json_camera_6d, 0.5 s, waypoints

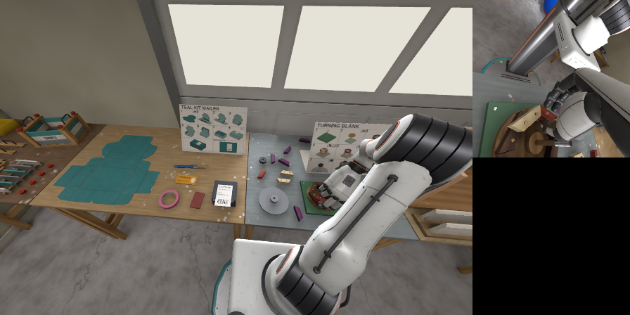R 428 204 765, -16 55 82, -62 59 -52, 27, tips 20 43 176, 34 90 178, 9 92 178, -15 60 81, -31 59 73. Base. Camera 799, 0 -65 -76
{"arm": {"position": [0.428, 0.204, 0.765], "rotation": [0.766, 0.594, -0.244, -0.621, 0.588, -0.517], "gripper": 0.027, "thumb": [0.020, 0.043, 0.176], "index": [0.034, 0.090, 0.178], "middle": [0.009, 0.092, 0.178], "ring": [-0.015, 0.060, 0.081], "little": [-0.031, 0.059, 0.073]}, "base": [0.000, 0.000, 0.000]}

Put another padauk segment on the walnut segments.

{"arm": {"position": [0.435, 0.153, 0.710], "rotation": [0.797, 0.564, -0.217, -0.580, 0.613, -0.537], "gripper": 0.033, "thumb": [0.022, 0.040, 0.176], "index": [0.034, 0.093, 0.178], "middle": [0.009, 0.094, 0.178], "ring": [-0.015, 0.058, 0.092], "little": [-0.030, 0.056, 0.082]}, "base": [0.000, 0.000, 0.000]}
